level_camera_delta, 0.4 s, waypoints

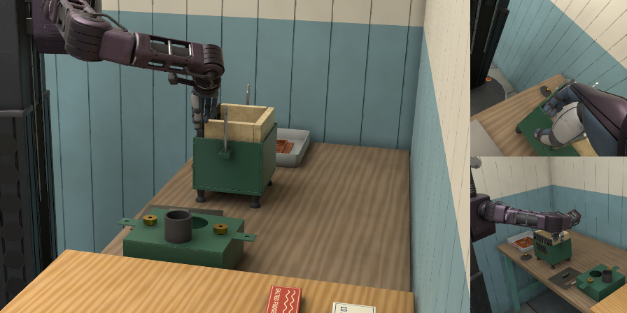R -81 451 1695, -7 99 8, -7 -8 99, 29, tips 13 19 104, 17 60 105, 3 60 105, -11 61 103, -23 62 92. Base. Camera 683, 1 30 95, 100 -3 0

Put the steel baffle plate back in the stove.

R463599436496496493501t500500500i500501500m500500500r500500500l500500500 B500500500
